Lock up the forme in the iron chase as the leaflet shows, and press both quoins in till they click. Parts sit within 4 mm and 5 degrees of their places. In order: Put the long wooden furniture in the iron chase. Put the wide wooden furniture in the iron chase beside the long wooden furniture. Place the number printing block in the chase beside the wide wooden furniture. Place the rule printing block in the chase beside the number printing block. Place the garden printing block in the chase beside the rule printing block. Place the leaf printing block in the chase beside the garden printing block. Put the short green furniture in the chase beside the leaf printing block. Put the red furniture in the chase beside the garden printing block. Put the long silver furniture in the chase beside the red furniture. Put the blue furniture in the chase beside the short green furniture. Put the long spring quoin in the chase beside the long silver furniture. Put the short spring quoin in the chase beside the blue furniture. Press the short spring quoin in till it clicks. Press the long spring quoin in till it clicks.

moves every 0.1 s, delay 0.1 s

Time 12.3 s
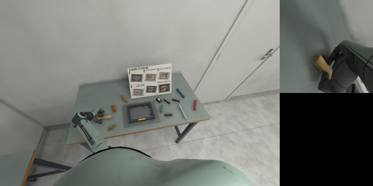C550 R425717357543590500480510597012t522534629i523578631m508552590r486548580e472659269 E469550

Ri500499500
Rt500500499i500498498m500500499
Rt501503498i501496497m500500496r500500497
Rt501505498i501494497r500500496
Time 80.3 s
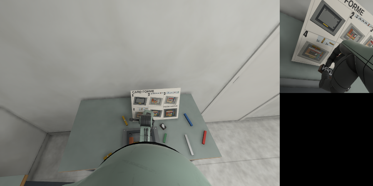C550 R517709348495600495527507596007t522537629i524571631m508554576r487551567e510667236 E510550

R481506488493483502500
R481506488493484502500
R483506489494486502500
R486507491496490501500
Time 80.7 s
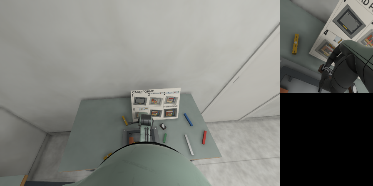C550 R508711342496598483501517599007t522537629i524571631m508554576r487551567e510668238 E510550

R491507494497493501500
R495504497
hold
hold
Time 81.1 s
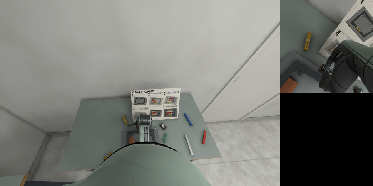C550 R504714339497598478489521597007t522537629i524571631m508554576r487551567e510668238 E510550

hold
B496500500
B485500500
B471500500
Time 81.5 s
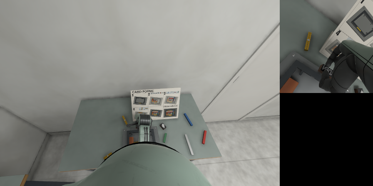C550 R504714338496597478489522597007t522537629i524571631m508554576r487551567e510667238 E510550

B461500500
B459500500
B463500500
B474500501
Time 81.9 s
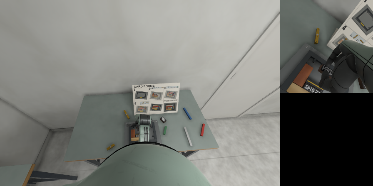C550 R504713340496598478489521597007t522537629i524571631m508554576r487551567e511668242 E510550

B489500501
R501502505
hold
hold
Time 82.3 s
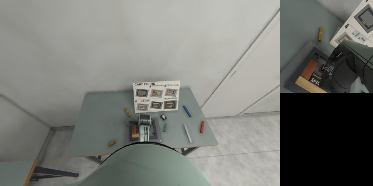C550 R504714339496597478489521597007t522537629i524571631m508554576r487551567e510667237 E510550

hold
hold
hold
hold
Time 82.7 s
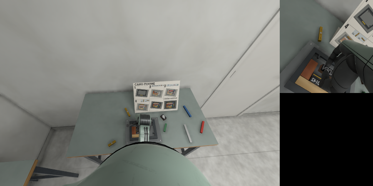C550 R504714339496598478489521597007t522537629i524571631m508554576r487551567e510668239 E510550

R501507502
R501512502
R501514502
R501514502500501501500
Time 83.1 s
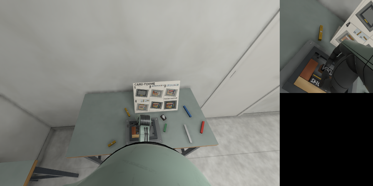C550 R504718340496597478489522597007t522537629i524571631m508554576r487551567e510668239 E510550

R500511501
R500508501
R500507500
R500508499
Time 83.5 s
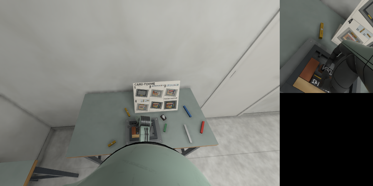C550 R504722340495597478490522597007t522537629i524571631m508554576r487551567e510668238 E510550

R500509499
R500509500
R500509500
R499508500
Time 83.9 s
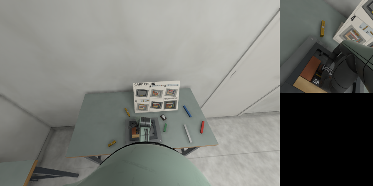C550 R504726340495597478490522597007t522537629i524571631m508554576r487551567e510668238 E510550

R498505497
R496501495
R497499496
hold
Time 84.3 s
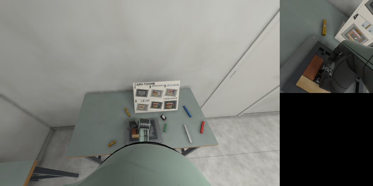C550 R503728339495597478490522597007t522537629i524571631m508554576r487551567e510667237 E510550

hold
Rt500505497i501496498r500501500
Rt500502499i500499499r500501500
Rt500499500i500501500r500499500
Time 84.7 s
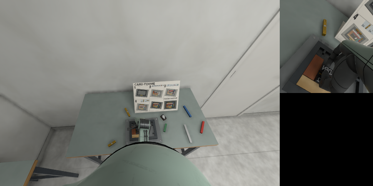C550 R503728338495597478490522597007t522537629i524571631m508554576r487552567e510667236 E510550

Rr500499500
Rt500498500i500501500
Rt500498500i499504500m500499503r500499502
Rt500495500i499507500m500499507r500499506
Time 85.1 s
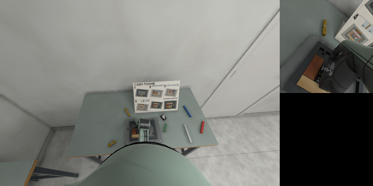C550 R503728338495597478490522597009t522535629i524572631m508554576r487551567e510667236 E510550

Rt500492501i499510500r500497508
Rt500490500i499511500m500500507r500498508
Rt500494500m500500507r500499506
Rt500498500m500500506r500501504
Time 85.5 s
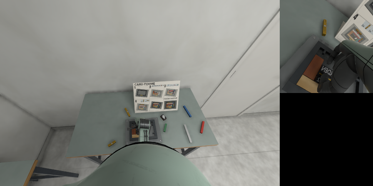C550 R503728338495597478490522597023t522526629i523584631m508553584r487548576e510667236 E510550

Rt500501500
Rm500500502
Rr500500501
R500499500
R500491500
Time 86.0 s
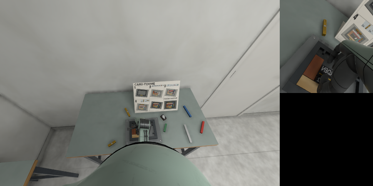C550 R503727338495597478490522597025t522526629i523586631m508553589r487549580e510667236 E510550

R502482501501501499500
R510476505502505497500
R519475510503510495500
R526482514503514494500
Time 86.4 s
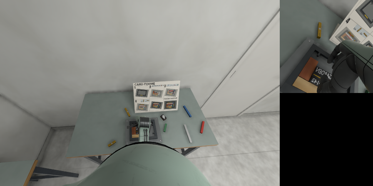C550 R508718341498598481499519598025t522526629i523586631m508553590r487549580e510667237 E510550

R529491516504515493500
R529496516504515492500
R528499515503515492500
R527499515503515491500
